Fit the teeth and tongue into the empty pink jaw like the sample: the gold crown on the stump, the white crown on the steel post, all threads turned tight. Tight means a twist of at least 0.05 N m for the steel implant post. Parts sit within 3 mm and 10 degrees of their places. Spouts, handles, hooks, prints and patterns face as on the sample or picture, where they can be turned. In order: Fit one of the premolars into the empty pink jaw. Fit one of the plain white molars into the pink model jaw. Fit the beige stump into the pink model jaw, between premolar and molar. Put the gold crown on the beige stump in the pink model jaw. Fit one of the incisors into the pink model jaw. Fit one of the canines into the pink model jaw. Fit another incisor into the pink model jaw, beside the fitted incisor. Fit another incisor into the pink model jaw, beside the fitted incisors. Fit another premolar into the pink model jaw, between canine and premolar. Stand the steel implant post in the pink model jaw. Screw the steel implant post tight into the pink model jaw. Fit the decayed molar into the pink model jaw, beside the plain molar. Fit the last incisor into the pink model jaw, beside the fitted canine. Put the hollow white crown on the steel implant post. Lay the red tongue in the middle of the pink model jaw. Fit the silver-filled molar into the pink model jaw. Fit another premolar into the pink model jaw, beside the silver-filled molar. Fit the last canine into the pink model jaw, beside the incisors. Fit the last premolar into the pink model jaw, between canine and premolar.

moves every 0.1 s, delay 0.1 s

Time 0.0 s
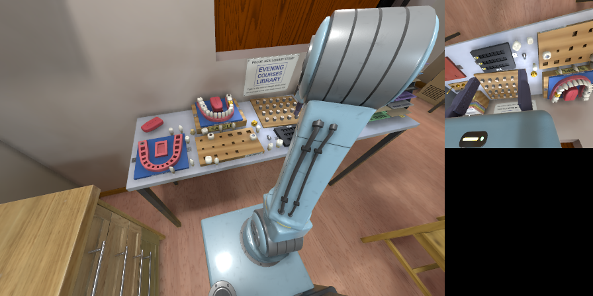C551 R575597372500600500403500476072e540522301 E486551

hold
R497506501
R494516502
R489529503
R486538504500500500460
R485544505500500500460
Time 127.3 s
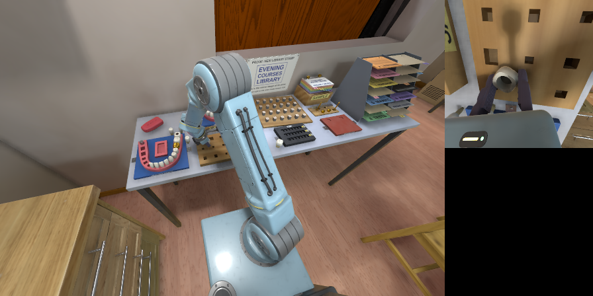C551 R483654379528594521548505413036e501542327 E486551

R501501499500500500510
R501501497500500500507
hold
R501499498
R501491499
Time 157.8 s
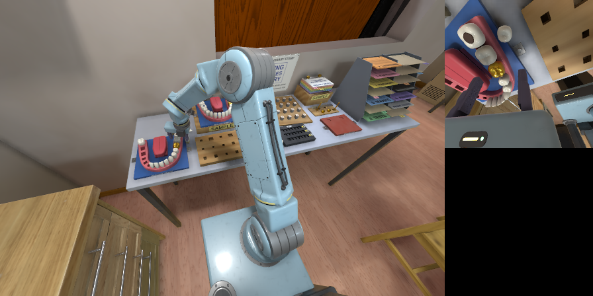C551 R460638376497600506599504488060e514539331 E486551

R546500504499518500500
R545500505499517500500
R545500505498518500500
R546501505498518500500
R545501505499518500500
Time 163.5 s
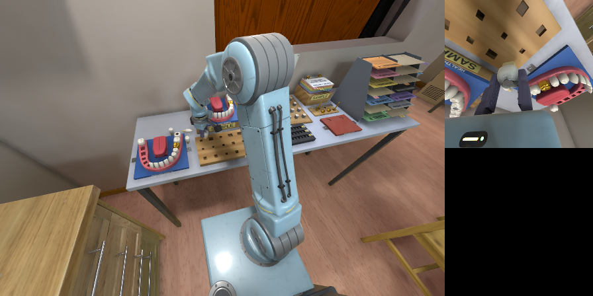C551 R475631374500600500459500409031e514532319 E486551

R446495491500515500500e468510497
R446496491500516500500
R445496491500516500500
R445499491500516500500
R446502491500515500500
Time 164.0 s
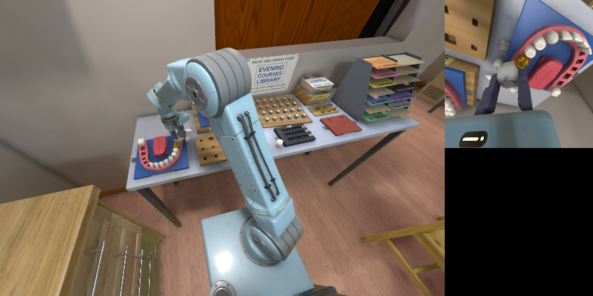C551 R446629370500600500434500425031e497539318 E486551

R447504491500515501500
R446506492500516501500
R445509492500516500500
R448512492500515500500
R455517492500513501500
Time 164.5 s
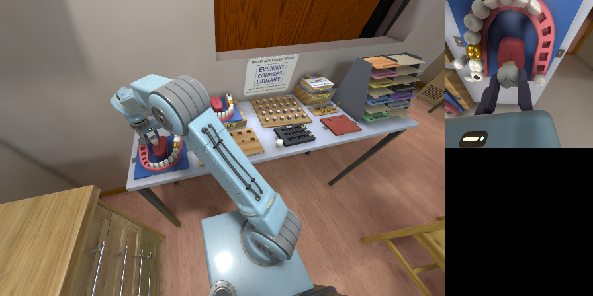C551 R417631365500600499415500447031e478551318 E486551

R465521495500510501500
R476522497500507500500
R488518499
R496510499
hold
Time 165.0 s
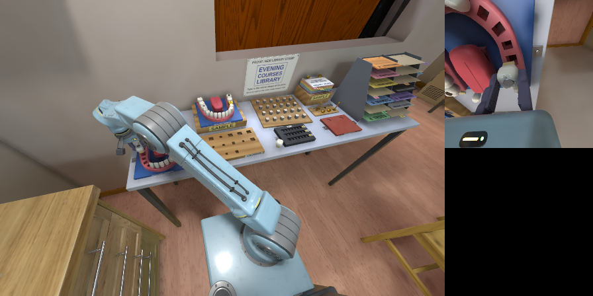C551 R400642362500600499408500462031e465566319 E486551

R500500500
hold
R500500500501501500500
R501501500
R501501500501500501500
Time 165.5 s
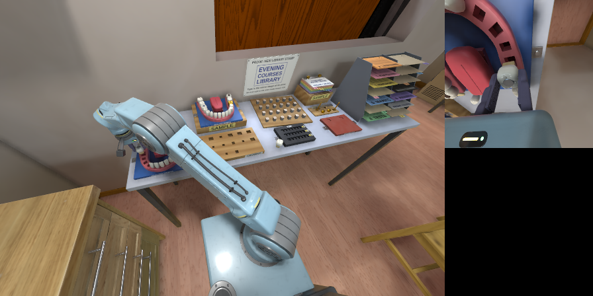C551 R400643362500600500407500462031e465566319 E486551

R501503501
R500505500
R500508500
R500510500
R500511500
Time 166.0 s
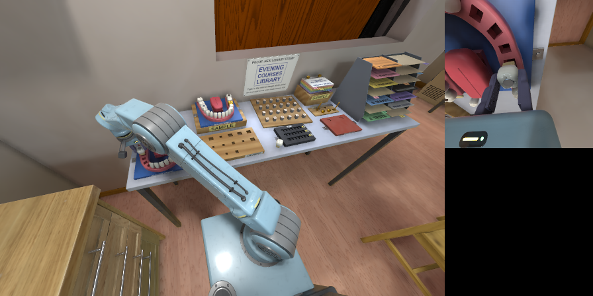C551 R400645362499600501407500462031e465566319 E486551

R500511500
R500512500
R500516501
R500513501
hold
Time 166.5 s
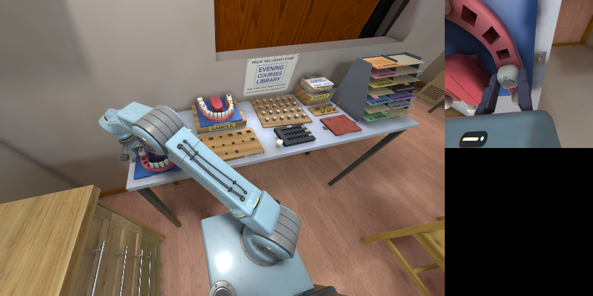C551 R400650362499600501407500462031e464568319 E486551

hold
R500503501
R500501500500501500510
R499501500501501500507
R498500500
hold
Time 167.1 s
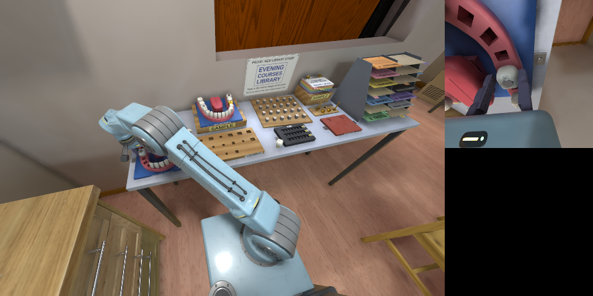C551 R400650362499600502407500463038e463568319 E486551

R499498500
R500490500
R501481501
R506476509500502500500
R512476520499505500491
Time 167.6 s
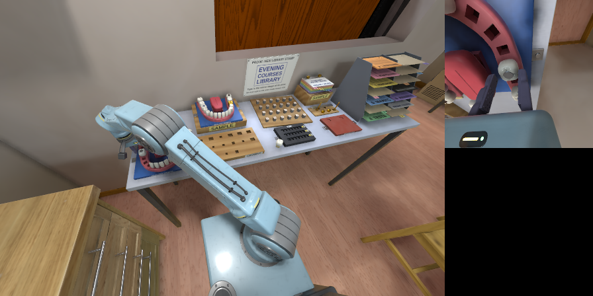C551 R400645363499600502407500463038e464567318 E486551

R519483532499509500500
R524492540499511500500
R526499543499511500500
R527501545500512500500
R527503544500512500500
